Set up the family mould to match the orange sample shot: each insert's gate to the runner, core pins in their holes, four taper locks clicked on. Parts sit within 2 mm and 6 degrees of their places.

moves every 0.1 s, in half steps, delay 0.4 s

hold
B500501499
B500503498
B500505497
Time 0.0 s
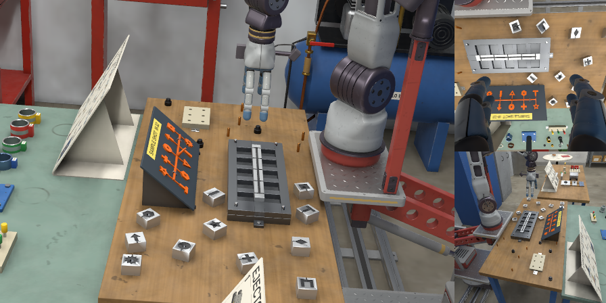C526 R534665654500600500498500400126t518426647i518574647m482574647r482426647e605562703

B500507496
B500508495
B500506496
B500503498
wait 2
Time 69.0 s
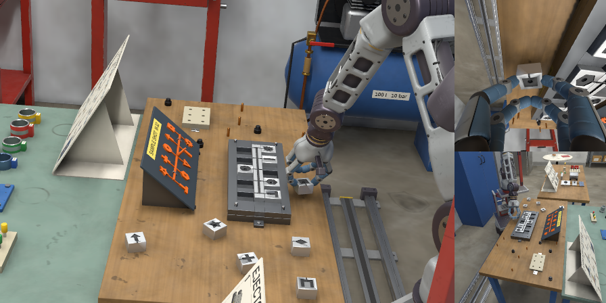C526 R571718670492591540402500482034t519475646i518525647m482506641r482495641e601585596

R460482539498462500500
R453490545498456500500
R452492549500454500500
R452492549500454500500
R440496563498442500500
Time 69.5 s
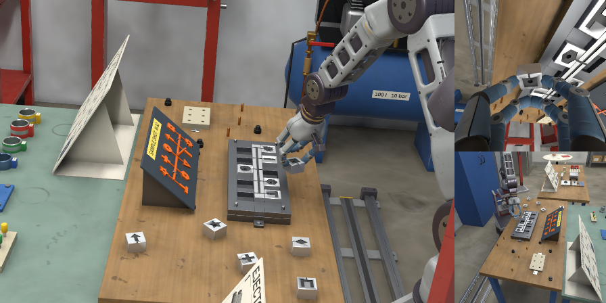C526 R564709678483592537409500459034t519475646i518525647m482506641r482495641e603583595

R424498578496426499500
R421502581495424497500
R429502571495432497500
R442504561496442499500
R461508543498460498500
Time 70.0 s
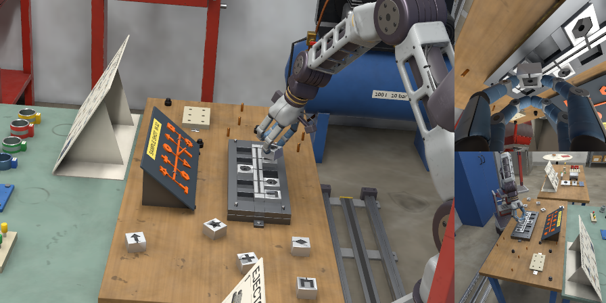C526 R548708693469592523438499422034t519475646i518525647m482506641r482495641e600593606

R476510526500476500500
R488506512
hold
R500498500502500500500
hold
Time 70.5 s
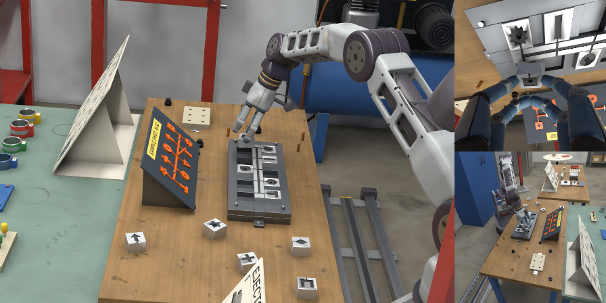C526 R533711708466594501485496401034t519475646i518525647m482506641r482495641e592620624

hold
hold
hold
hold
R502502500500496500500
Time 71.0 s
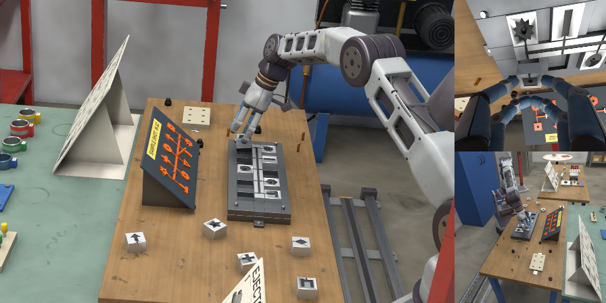C526 R532712709466594501488497401034t519475646i518525647m482506641r482495641e591624626

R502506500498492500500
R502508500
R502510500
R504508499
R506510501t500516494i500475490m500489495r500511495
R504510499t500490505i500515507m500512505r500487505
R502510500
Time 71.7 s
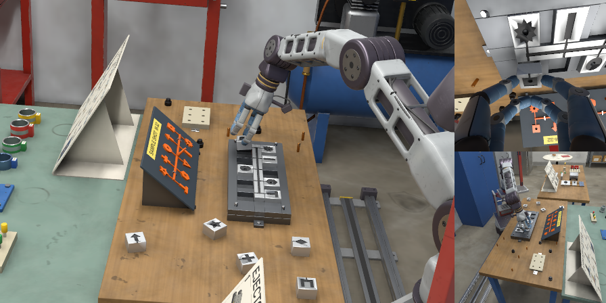C526 R532713709465594499491496400034t519475646i518525647m482506641r482495641e591625626

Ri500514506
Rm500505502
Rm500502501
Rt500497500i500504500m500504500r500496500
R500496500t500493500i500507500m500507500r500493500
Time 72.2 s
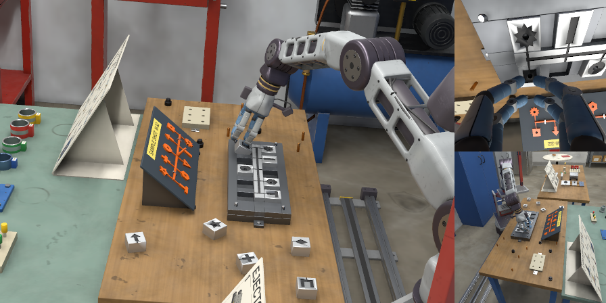C526 R533715709465594499491496400016t519483646i518515645m482515645r482485645e591626627

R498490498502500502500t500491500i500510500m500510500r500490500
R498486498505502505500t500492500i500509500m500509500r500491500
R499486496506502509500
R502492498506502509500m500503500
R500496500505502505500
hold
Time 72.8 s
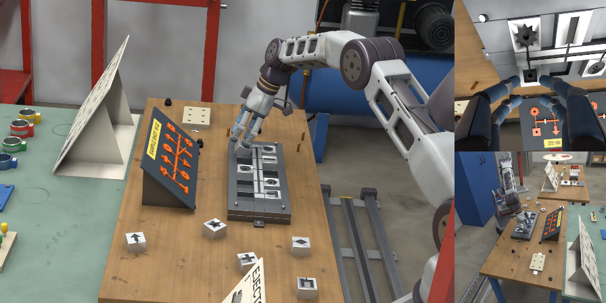C526 R533714709465594500491496400033t519475646i518524646m482524646r482476646e591625626

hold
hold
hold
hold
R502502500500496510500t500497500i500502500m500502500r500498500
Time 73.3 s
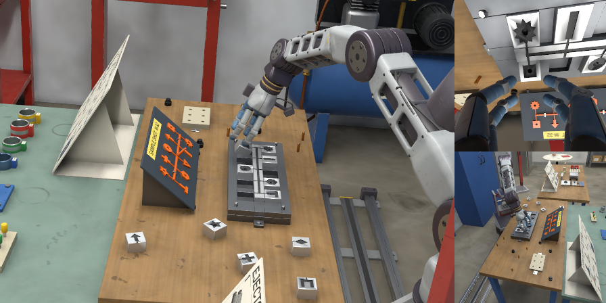C526 R533712708460591504490500401043t519470646i518530646m482530646r482470646e593620625

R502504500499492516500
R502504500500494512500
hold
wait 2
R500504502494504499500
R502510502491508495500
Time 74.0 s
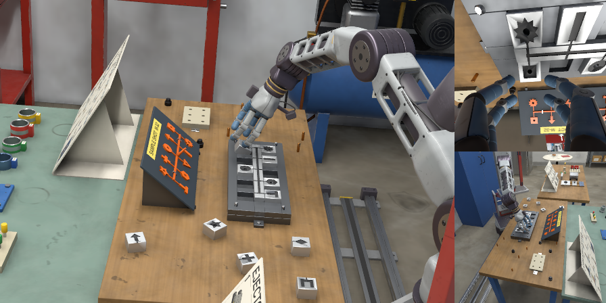C526 R533713708453588503493499400047t519468646i518531646m482531646r482469646e595620626

R502516502491508495500
R500518502493506497500
R498518502
R500516500
R500512500
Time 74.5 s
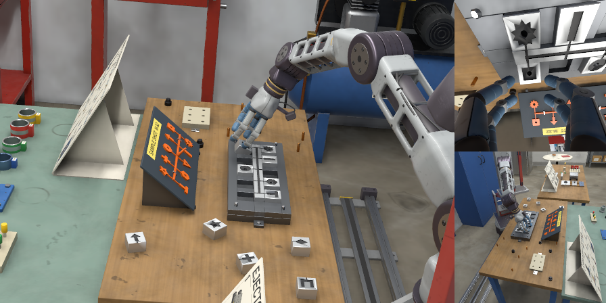C526 R533714708454589501490495401048t519468646i518532646m482531646r482469646e595622626

R500508500
hold
hold
hold
Rt500503500i500497500m500497500r500503500
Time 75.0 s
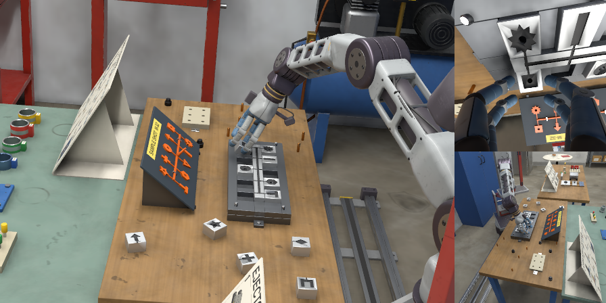C526 R533718708455589500488493401048t519468646i518532646m482531646r482469646e594625628

Rt500506500i500493500m500494500r500506500
Rt500509500i500490500m500490500r500509500
Rt500510500i500490500m500490500r500510500
Rt500502499i500495498m500496499r500504499
Rt500509497i500485495m500489496r500511496
Rt500516494i500475490m500481492r500519492
Rt500517494i500474490m500482492r500518492
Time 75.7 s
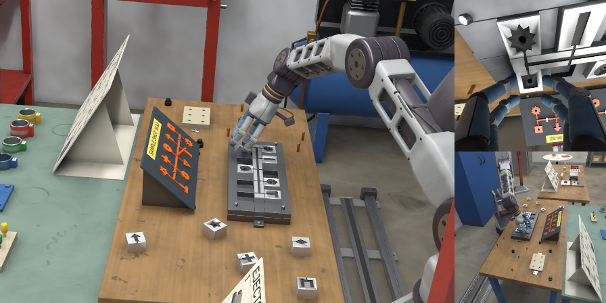C526 R533719708455589500488493401037t519473647i518526647m482524646r482475646e594625628

Rt500521493i500471489m500486494r500514494
Rm500493498r500507498
hold
hold
R500496500
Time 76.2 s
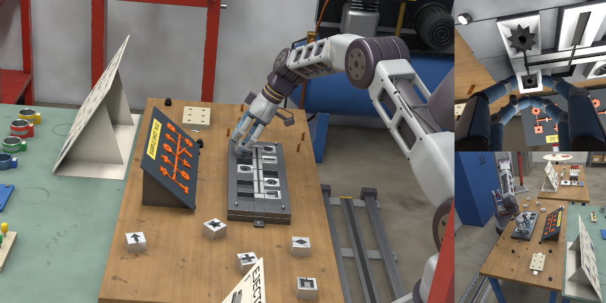C526 R533719708455589500488493401034t519474646i518525646m482506640r482494640e594625628

R500492500
R498488498501500494500
R496484499502500487500
R494484499502500477500
R492486499500502467500
R490488500501502461500
R490490500503500461500
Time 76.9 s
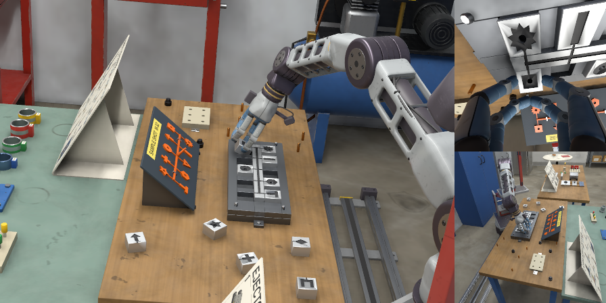C526 R533718708456590500488494401034t519475646i518525646m482506641r482494641e593625627

R492490499504500463500
R494492499504502465500
R496496501503502469500
R496500499502500477500
R500500500502500487500
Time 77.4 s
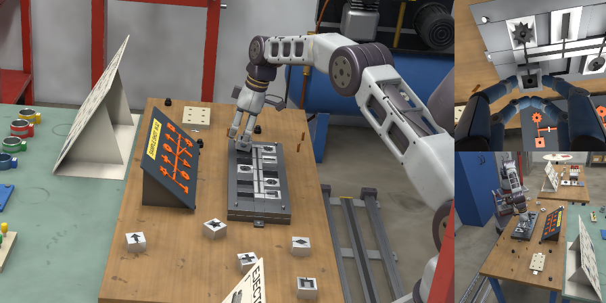C526 R531715708483599502487499401034t519475646i518525646m482506641r482494641e584630626

hold
R500500500500500498500
hold
hold
hold
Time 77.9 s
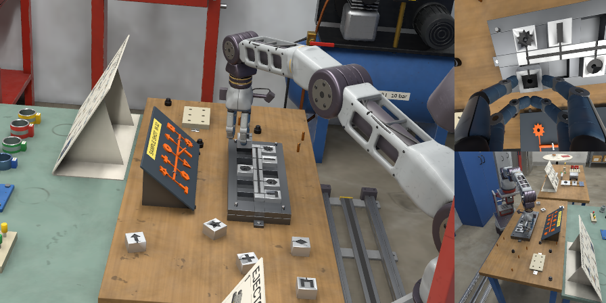C526 R531714709506600504486505401034t519475646i518525646m482506641r482494641e576642625

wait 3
R500502500
R498508500500498498500
R498510500
R500510500500498500500
R504506499
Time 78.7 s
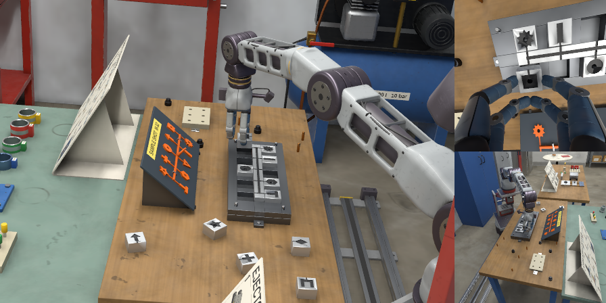C526 R531714709506600504486505401034t519475646i518525646m482506641r482494641e576643626

R506506499
R504504499
R502504500
R502506498
R501504496
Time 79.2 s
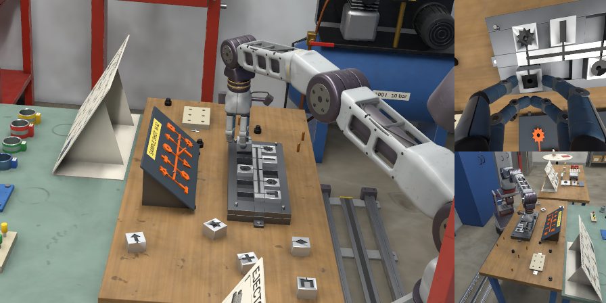C526 R531717709507600504488505401034t519475646i518525646m482506641r482494641e576645626

R500506498496500503500
R500506502495500507500
R503510504493500509500
R503506504493500509500
R502508502
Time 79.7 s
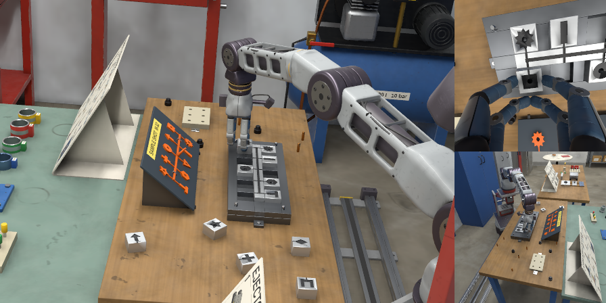C526 R531719708507600504488505401034t519475646i518525646m482506641r482494641e576643626

R500504500498500502500
R500500500
hold
hold
hold
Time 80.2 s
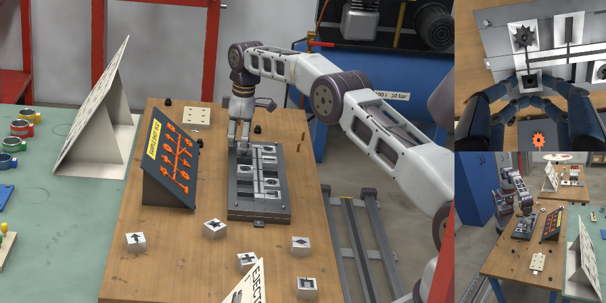C526 R532721709500600499488499401034t519475646i518525646m482506641r482494641e578646628

R500500500t499515496i500478493m500495498r500505498
R500498500t500505498i500492498m500498499r500502499
Rt500499500i500501500m500501500r500499500
hold
R500494500m500501500r500499500
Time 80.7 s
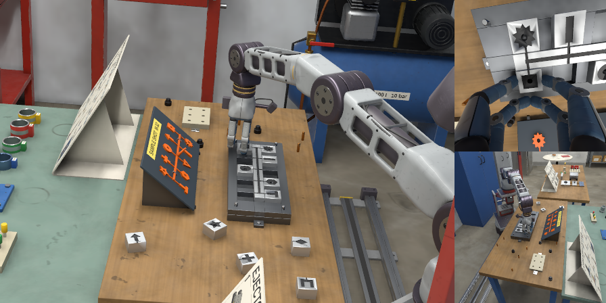C526 R532721709500600499488499401034t519475646i518525646m482506641r482494641e579647628

R501488496500502500500t500499500i500500499m500501500r500499500
R501476484500512500500t500497500i500502500m500503500r500497500
R500466467500524500500t500493500i500506500m500511503r500489503
R500468441500540500500t500490499i500509500m500521504r500479504
R502476418500556500500t500489500i500511500m500524504r500476504
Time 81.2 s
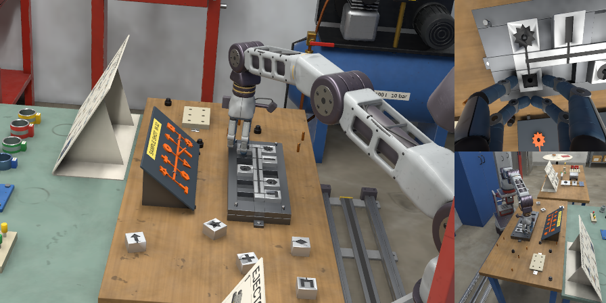C526 R532721709500600499488499401038t519473647i518527647m482507641r482492641e579647628

R503484398500570500500t500490500i500512500m500522503r500478503
R505494388498578500500t500492500i500509500m500516501r500484501
R508500381498582500500t500497500i500505500m500510501
R507502379498584498500i500501500m500505500r500495500
R509502375498584498500t500502500
